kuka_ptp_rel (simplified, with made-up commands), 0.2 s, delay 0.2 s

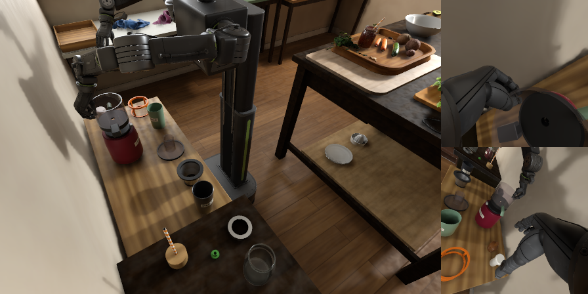R joints 72 105 -81 113 131 -54 -63, 373 -400 367, 8 12 -99, 57 81 14, 81, tips 13 -10 103, 18 89 104, 3 90 105, -11 90 102, -24 88 86. L joints 99 1 -118 75 83 -64 88, 551 -59 282, -26 -3 -96, -95 -15 26, 0, tips 12 -34 104, 19 -44 105, 4 -45 105, -9 -36 47, -18 -35 43. Torso joints 835. Base. Camera 501 835 887, -35 -58 -73, -86 51 0

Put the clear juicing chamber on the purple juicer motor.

L: PTP_REL {A1 -0.88, A2 -0.28, A3 -0.40, A4 -0.46, A5 -0.78, A6 0.45, A7 0.65}
